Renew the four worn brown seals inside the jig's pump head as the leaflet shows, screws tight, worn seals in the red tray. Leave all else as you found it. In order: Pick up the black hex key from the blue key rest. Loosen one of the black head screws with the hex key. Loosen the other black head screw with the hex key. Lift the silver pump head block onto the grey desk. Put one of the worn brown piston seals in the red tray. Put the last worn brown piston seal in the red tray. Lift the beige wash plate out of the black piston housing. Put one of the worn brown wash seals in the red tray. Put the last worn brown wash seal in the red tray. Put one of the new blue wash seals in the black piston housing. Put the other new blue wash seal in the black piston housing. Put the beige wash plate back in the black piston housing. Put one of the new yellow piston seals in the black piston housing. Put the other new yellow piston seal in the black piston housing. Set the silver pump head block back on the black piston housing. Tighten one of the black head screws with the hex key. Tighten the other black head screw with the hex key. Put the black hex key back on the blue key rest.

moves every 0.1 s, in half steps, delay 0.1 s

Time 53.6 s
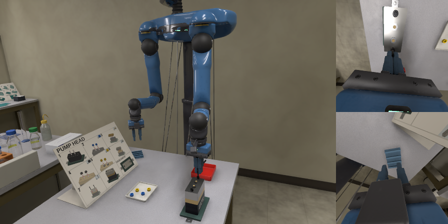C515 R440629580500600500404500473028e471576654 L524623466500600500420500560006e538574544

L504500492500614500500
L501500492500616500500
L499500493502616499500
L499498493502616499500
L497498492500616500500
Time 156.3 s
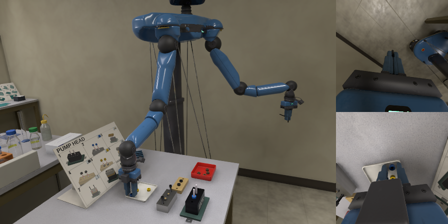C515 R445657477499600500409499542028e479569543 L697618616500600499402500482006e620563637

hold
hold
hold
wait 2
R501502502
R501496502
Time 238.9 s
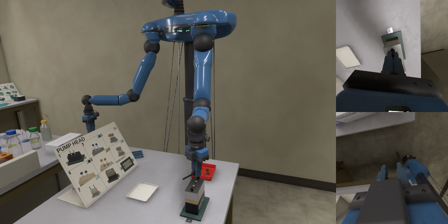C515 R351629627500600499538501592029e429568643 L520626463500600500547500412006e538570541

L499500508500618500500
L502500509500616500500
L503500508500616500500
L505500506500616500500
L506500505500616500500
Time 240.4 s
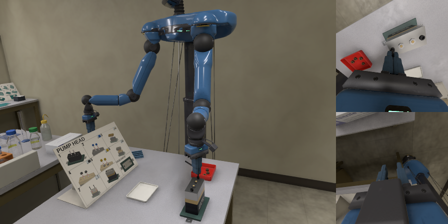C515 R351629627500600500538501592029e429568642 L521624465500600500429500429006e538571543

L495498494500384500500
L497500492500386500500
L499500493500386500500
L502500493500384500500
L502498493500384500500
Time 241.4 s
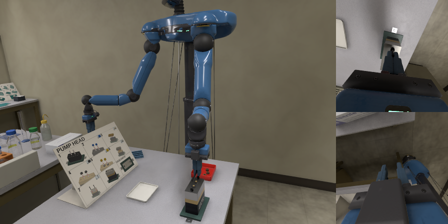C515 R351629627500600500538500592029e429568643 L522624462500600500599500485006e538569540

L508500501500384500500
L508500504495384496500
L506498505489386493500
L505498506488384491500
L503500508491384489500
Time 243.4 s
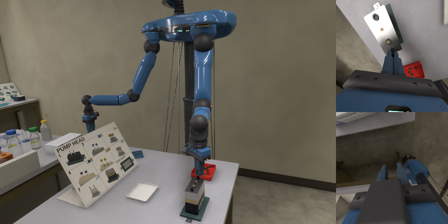C515 R351629627500600499538501592029e429568642 L524626465500600500462500592006e539571543

L501500492500612500500
L498500491500616500500
L497500492500616500500
L495500494500614500500
L494500495500616500500
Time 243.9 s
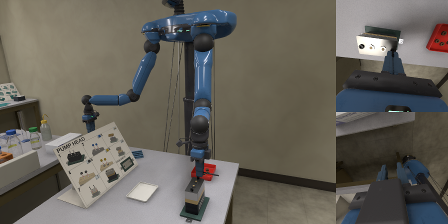C515 R351629627500600500538501592029e429568643 L524626463500600500563500577006e539570541

L494500495500616500500
L492500496500616500500
L492500499501616502500
L491500502501616502500
L492500503498616501500
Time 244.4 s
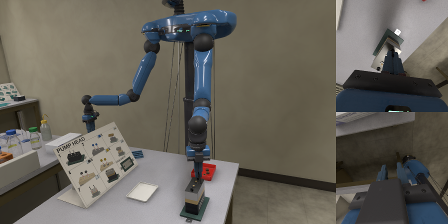C515 R351629627500600500538501592029e429568643 L522626462500600501598500478006e538569540

L494500505498616501500
L494500505500614500500
L495500506502614499500
L496500508500616500500
L499500508501616502500
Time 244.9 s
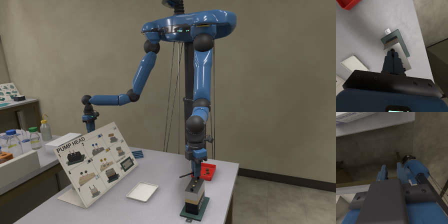C515 R351629627500600500538500592029e429568643 L520626464500600500525500403006e538570542

L502500509501616502500
L503500508500616500500
L503500508500614500500
L505500506500614500500
L506500505500616500500
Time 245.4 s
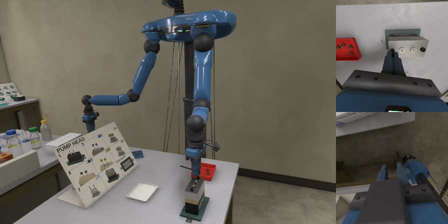C515 R351629627500600499538501592029e429568643 L521626466500600500425500434006e538571543

L508500504500616500500
L508498501500608500500
L506490501500568500500
L502484499500516500500
L497488500499454498500
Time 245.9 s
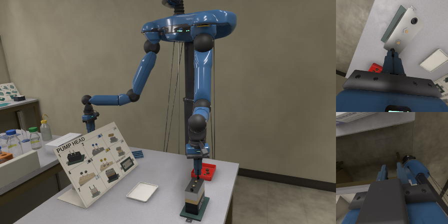C515 R351629627500600500538500592029e429568643 L522625466500600500400500500006e539571544

L494494499499406498500
L493498498500388500500
L492500496500386500500
L494500495500386500500
L497498492500384500500
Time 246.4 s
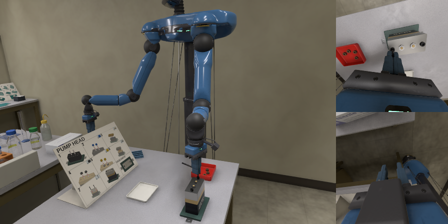C515 R351629627500600500538500592029e429568643 L521624465501600500446500416006e538571543

L498498491500384500500
L499500493500384500500
L501500494500384500500
L502500493500384500500
L504498492500386500500
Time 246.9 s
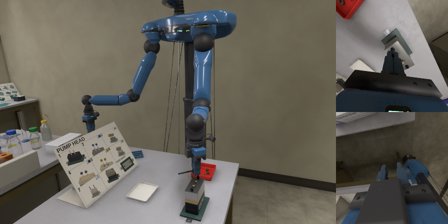C515 R351629627500600500538501592029e429568643 L520624463500600500551500414006e538570541

L505498494500384500500
L508500497500384500500
L509500498500384500500
L510500500500384500500
L508498501497384500500
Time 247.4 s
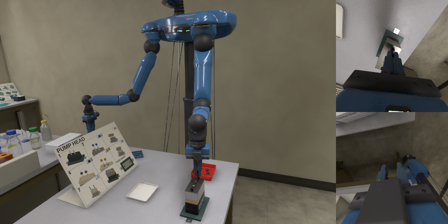C515 R351629627500600500538500592029e429568643 L522624462500600501600500507006e538569540

L507498502493386498500
L506498505491386495500
L505498506490384490500
L503500508491384489500
L501500507495384486500
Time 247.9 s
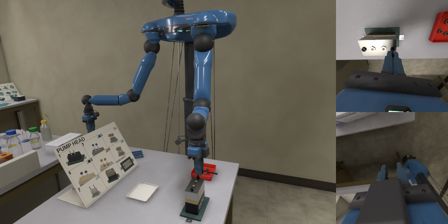C515 R351629627500600500538501592029e429568643 L524624463507600496549500587006e538571543

L501500507497384487500
L499502506500384487500
L499502506503392488500
L498504504502434493500
L498506501498478504500
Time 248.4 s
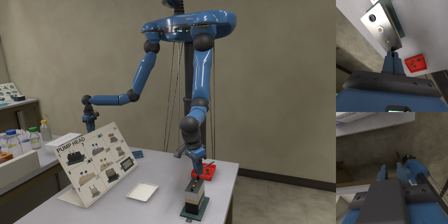C515 R351629627500600500538500592029e429568643 L524625465517598510449500586006e535567536

L501508502488496520500
L504508502480500533500
L504506502484500525500
hold
hold
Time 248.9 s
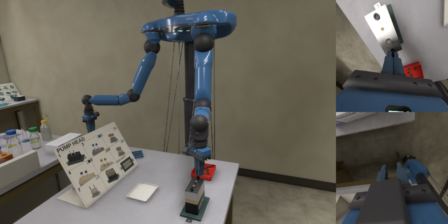C515 R351629627500600499538501592029e429568643 L524626465499600499447500585006e540571544

hold
L500500497500550500500
L502500493500598500500
L501500492500614500500
L498500491500614500500
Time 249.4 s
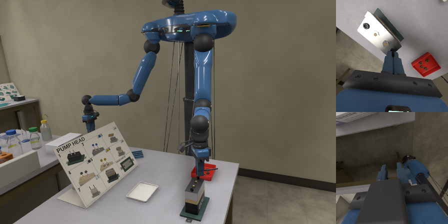C515 R351629627500600499538501592029e429568642 L524626464500600500503500600006e539571542

L497500492500616500500
L497500492500616500500
L495500494500616500500
L494500495500616500500
L492500496500614500500
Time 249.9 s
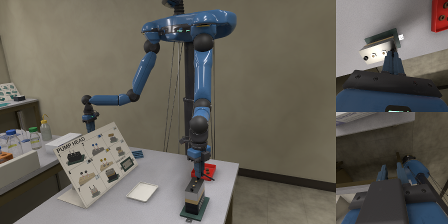C515 R351629627500600499538501592029e429568643 L523626462500600500590500543006e539570540

L492500499501616502500
L491500502501616502500
L492500503498616501500
L494500505498614501500
L494500505500614500500
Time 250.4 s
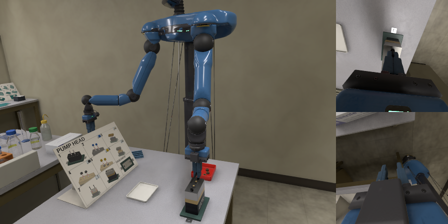C515 R351629627500600500538500592029e429568643 L521626462500600500585500448006e538570540

L495500506502616499500
L496500508500616500500
L499500508501616502500
L500500510501616502500
L502500509500616500500
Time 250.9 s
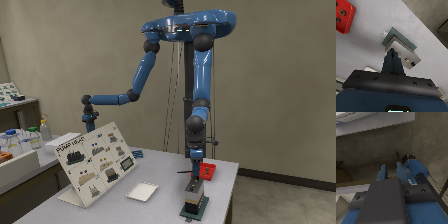C515 R351629627500600500538500592029e429568643 L520626464500600500481500402006e538570542

L503500508500616500500
L506500508500616500500
L506500505500614500500
L508500504500616500500
L508498501500608500500
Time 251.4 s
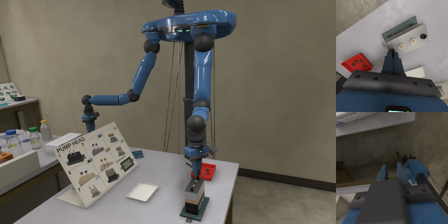C515 R351629627500600500538501592029e429568643 L522626466500600500404500472006e539571544

L506490501500566500500
L503484500500516500500
L497486500500456500500
L493494501500408500500
L492500499500388500500
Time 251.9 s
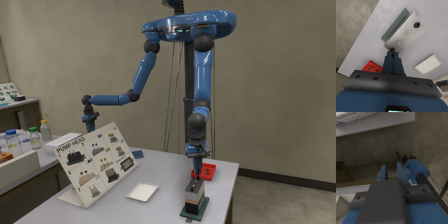C515 R351629627500600500538501592029e429568643 L522624466500600500406500466006e539571544

L494500495500384500500
L494498492502386499500
L495498491502386499500
L497500492500384500500
L499500493500384500500
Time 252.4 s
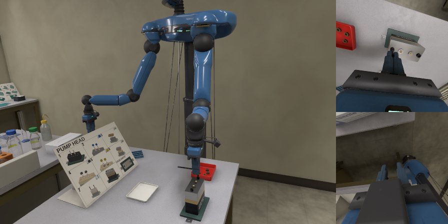C515 R351629627500600500538500592029e429568643 L520624464500600501487501401006e538570542

L502498493500384500500
L504498492500384500500
L505500494500384500500
L505500494500384500500
L506500495500384500500
